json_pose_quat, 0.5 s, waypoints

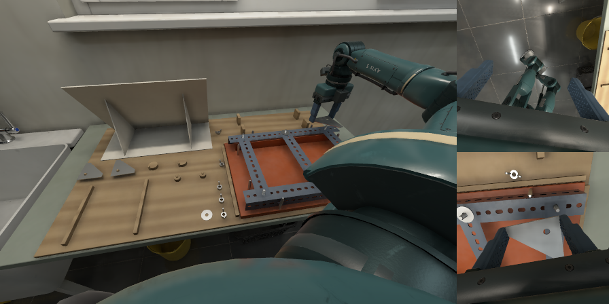R 316 -676 137, 0 0 -100, -36 -93 0, 75. L 278 366 289, 1 0 -100, 62 -78 1, 110. Base. Head -39 43. Camera 94 -52 487, 57 -46 -68, -63 -78 0
{"right": {"position": [0.316, -0.676, 0.137], "rotation": [0.001, 0.983, -0.185, -0.001], "gripper": 0.075}, "left": {"position": [0.278, 0.366, 0.289], "rotation": [0.002, 0.944, 0.329, 0.004], "gripper": 0.110}, "base": [0.000, 0.000, 0.000], "head": [-0.680, 0.750]}

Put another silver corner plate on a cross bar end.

{"right": {"position": [0.305, -0.699, 0.121], "rotation": [0.007, 0.967, -0.254, -0.002], "gripper": 0.065}}
